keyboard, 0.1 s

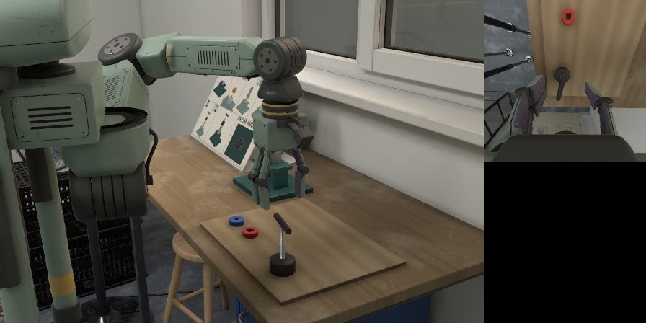R 60 384 916, 0 100 1, 88 0 47, 70. Base. Camera 540, -1 33 94, 100 3 0

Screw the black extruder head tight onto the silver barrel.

> f4 s5
